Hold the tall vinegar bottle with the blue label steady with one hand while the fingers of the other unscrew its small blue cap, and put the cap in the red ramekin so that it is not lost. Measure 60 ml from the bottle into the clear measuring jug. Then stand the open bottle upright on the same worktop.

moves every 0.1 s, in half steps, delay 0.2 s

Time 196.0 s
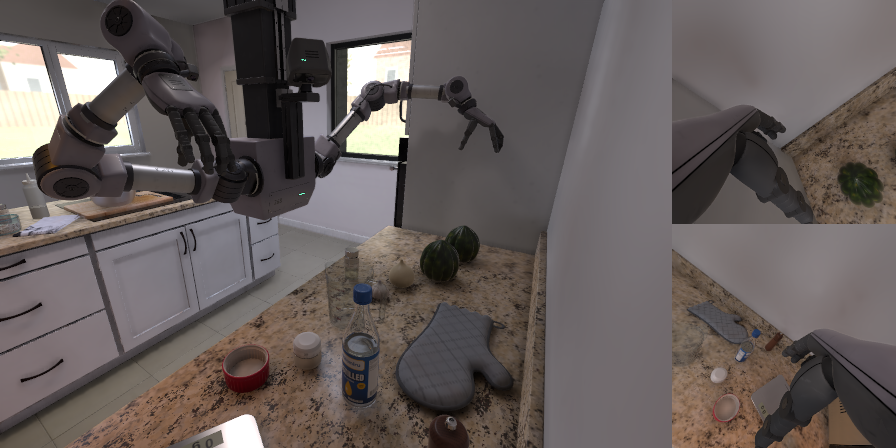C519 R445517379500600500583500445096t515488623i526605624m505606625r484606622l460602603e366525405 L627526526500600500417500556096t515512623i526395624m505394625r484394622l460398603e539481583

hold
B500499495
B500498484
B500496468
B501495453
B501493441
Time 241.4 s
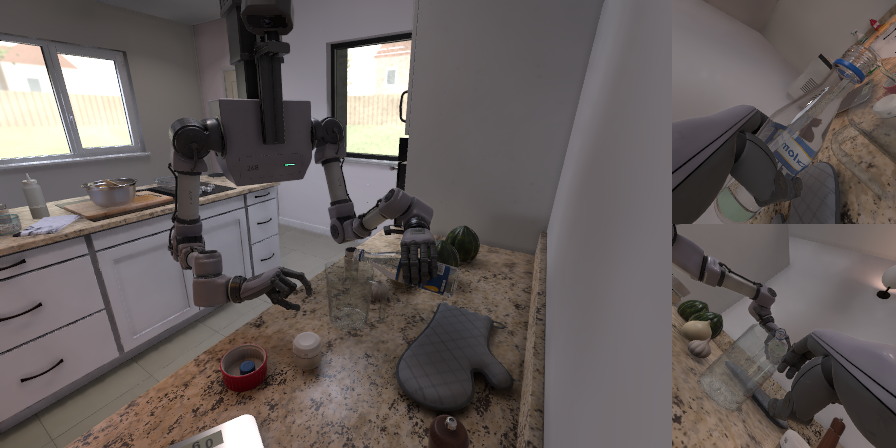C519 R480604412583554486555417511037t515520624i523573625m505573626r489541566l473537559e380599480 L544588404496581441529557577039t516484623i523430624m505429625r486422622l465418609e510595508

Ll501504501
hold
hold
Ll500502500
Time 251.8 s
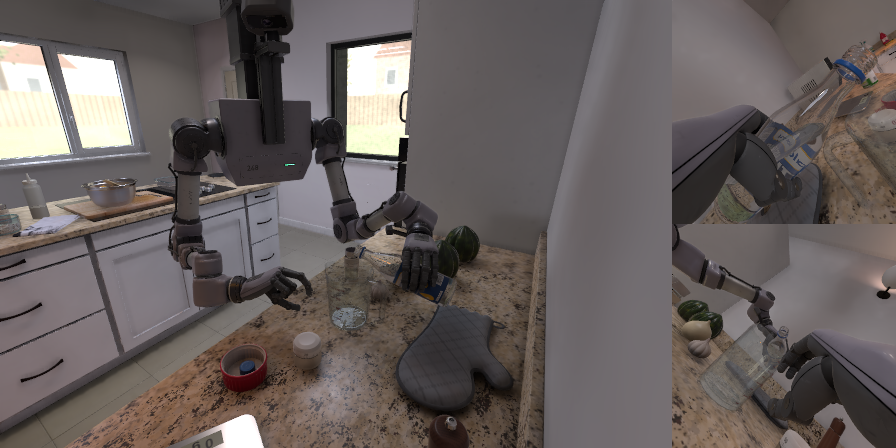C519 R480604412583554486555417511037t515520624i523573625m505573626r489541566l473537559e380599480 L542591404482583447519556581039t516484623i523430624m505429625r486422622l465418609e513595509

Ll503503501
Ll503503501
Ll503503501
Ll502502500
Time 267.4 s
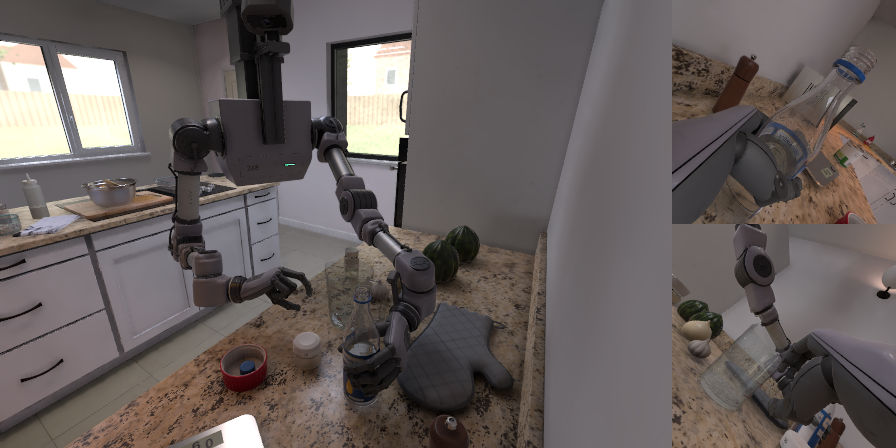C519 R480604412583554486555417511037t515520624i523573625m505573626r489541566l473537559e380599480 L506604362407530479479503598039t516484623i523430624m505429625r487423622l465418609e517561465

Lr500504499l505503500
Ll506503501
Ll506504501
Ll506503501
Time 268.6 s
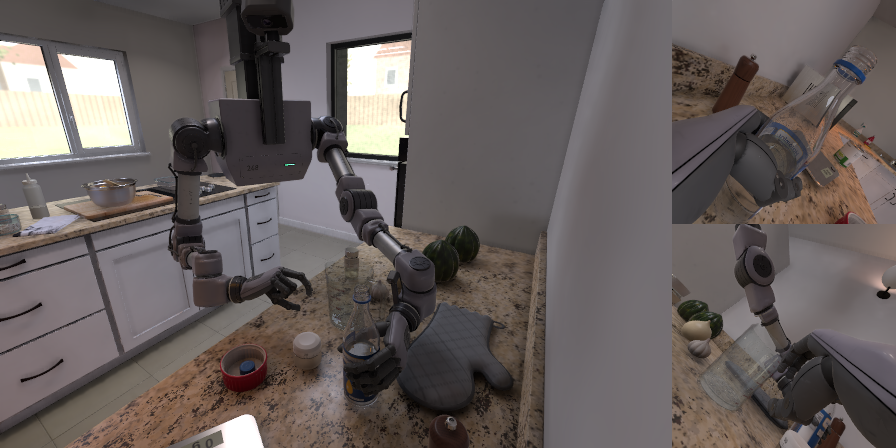C519 R480604412583554486555417511037t515520624i523573625m505573626r489541566l473537559e380599480 L506604362407530479479503598039t516484623i523430624m505430625r487423622l465418609e517561465

Lr500505499l506503501
Lr500505499l505502500
Lr500505499l505501500
Ll505502500
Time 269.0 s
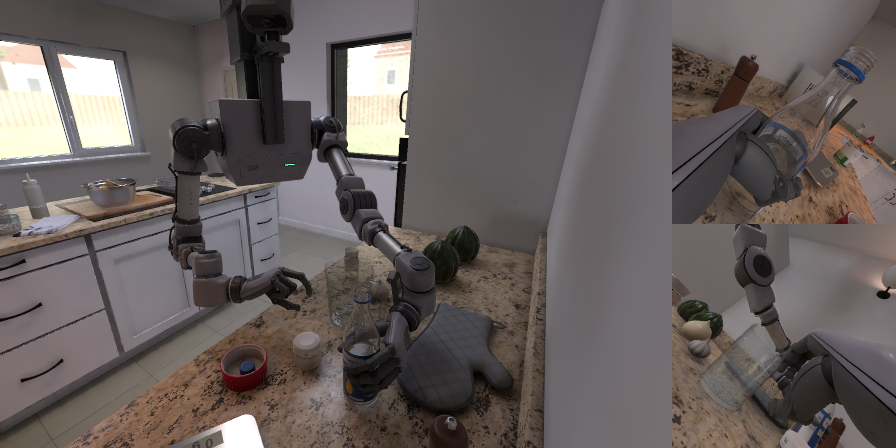C519 R480604412583554486555417511037t515520624i523573625m505573626r489541566l473537559e380599480 L506604362407530479479503598039t516484623i523430624m505429625r487423622l465418610e517561465

Ll506503500
Ll506503500
Lr500504499l506503500
Ll506503501
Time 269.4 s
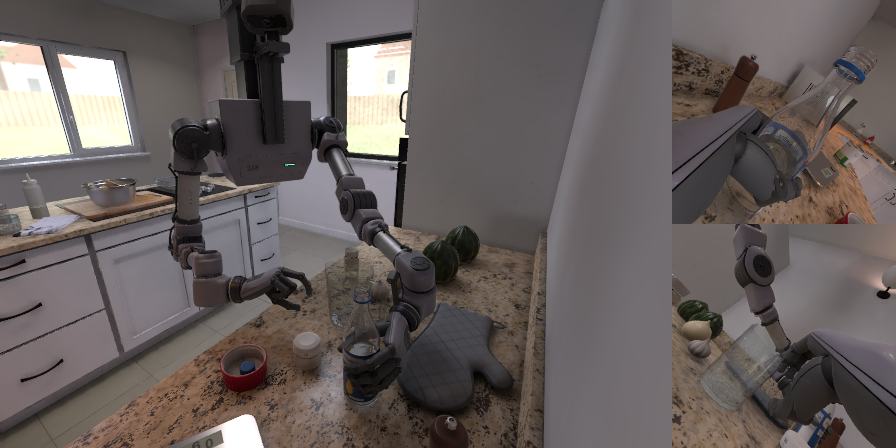C519 R480604412583554486555417511037t515520624i523573625m505573626r489541566l473537559e380599480 L506604362407530479479503598039t516484623i523430624m505430625r487423622l465418609e517561465

Ll506504501
Ll506503500
Ll506502500
Ll506502500
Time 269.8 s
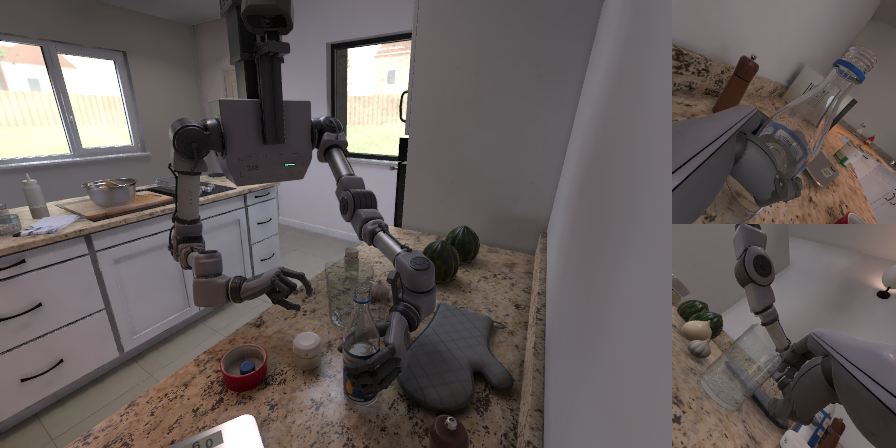C519 R480604412583554486555417511037t515520624i523573625m505573626r489541566l473537559e380599480 L506604362407530479479503598039t517484623i523430624m505430625r487423622l465419609e517561465

Ll506503501
Ll506503501
Lt501484498i499510498m500505499r500502500l503502500
Lt500499500i500501500m500501500r500501500l500500499
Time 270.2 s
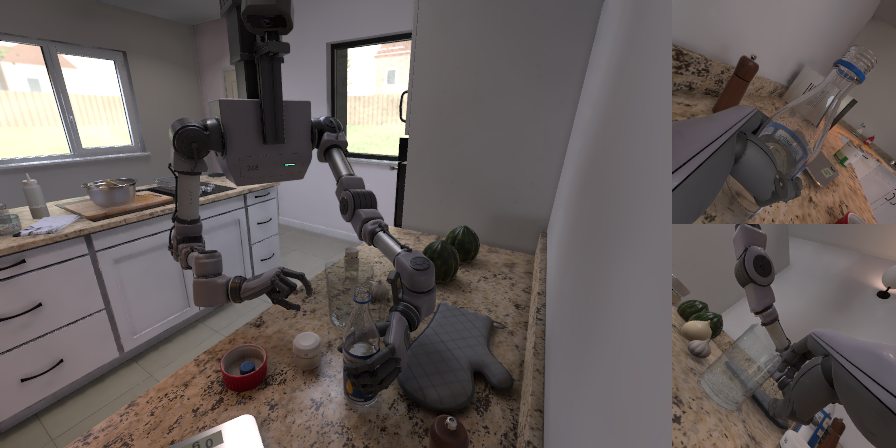C519 R480604412583554486555417511037t515520624i523573625m505573626r489541566l473537559e380599480 L506604362407530479479503598039t517484623i523430624m505430625r487423622l465418610e517561465

Lt500501500i500499500m500499500r500499500l500499500
L500500500
Lt500499500i500499500m500499500r500499500l500499500
Lm500499500r500498500l500499500
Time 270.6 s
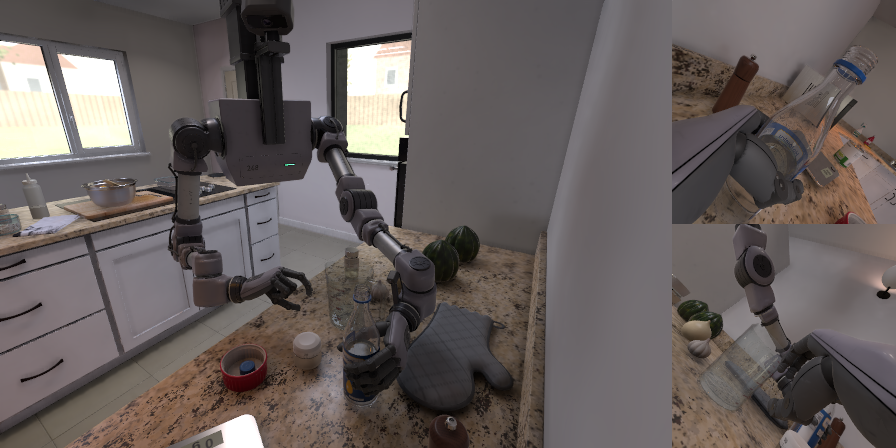C519 R480604412583554486555417511037t515520624i523573625m505573626r489541566l473537559e380599480 L506604362407530479479503598044t516487623i523428624m505428625r486421622l464417609e517561465

Lt500503500i500496500m500495499r499495500l500498500
Lt500508501i501488501m500488500r499491499l499496500
Lt499513501i502483500m500486500r499491499l499494499
Lt499512501i501486500m500486500r499490500l499493498
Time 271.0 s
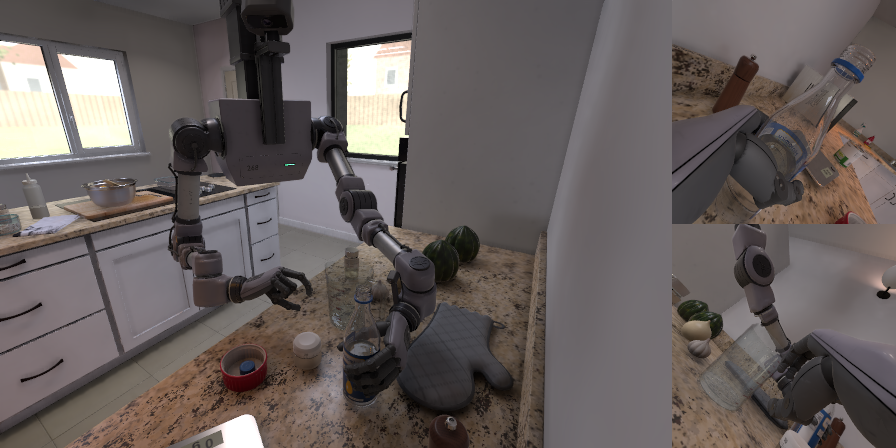C519 R480604412583554486555417511037t515520624i523573625m505573626r489541566l473537559e380599480 L506604362407530479479503598054t516490623i523422625m505422625r486416622l464414609e517561466

Lt499510500i501489500m500488500r499491500l498493498
Lt500509500i501491501m500489500r499490500l498492497
Lt500509499i501491500m500489500r499491500l498492496
Lt500507499i501491499m500490500r499493500l499494497
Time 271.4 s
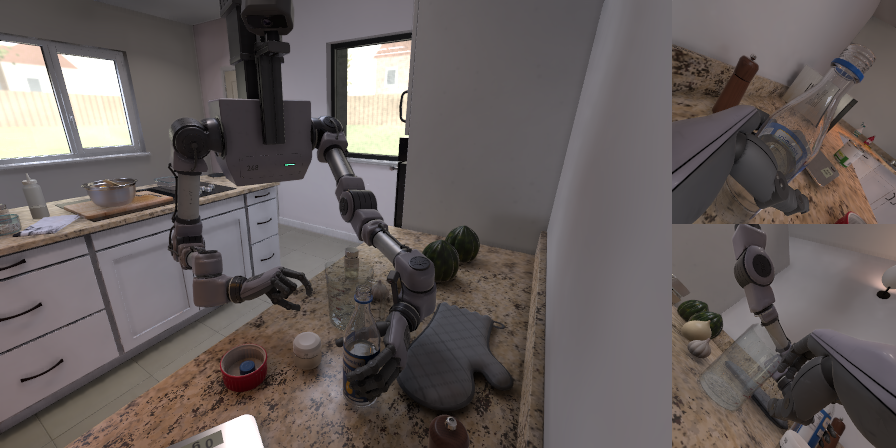C519 R480604412583554486555417511037t515520624i523573625m505573626r489541566l473537559e380599480 L506604362407530479479503598087t515506624i525404625m505405625r485403622l462404606e517561466

Lm500493500r499494500
Lm500496500
Li500499500
hold
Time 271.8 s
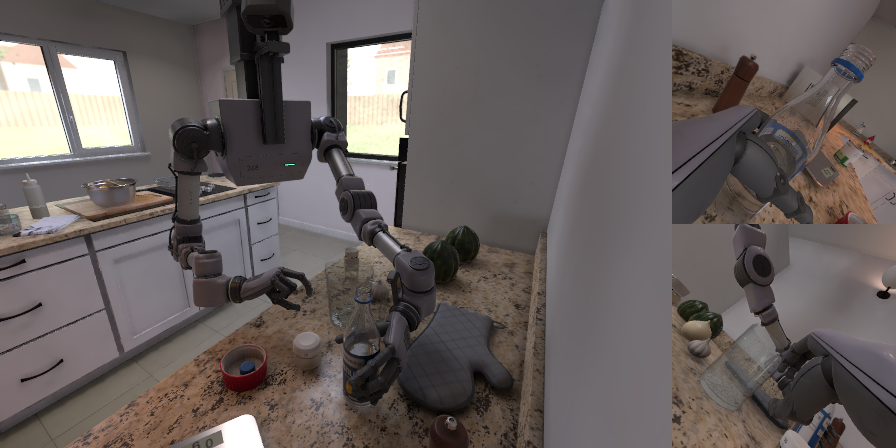C519 R480604412583554486555417511037t515520624i523573625m505573626r489541566l473537559e380599480 L506604362407530479479503598096t515512623i526395624m505394625r484394622l460399604e517561466

hold
hold
L504498500
L508498501
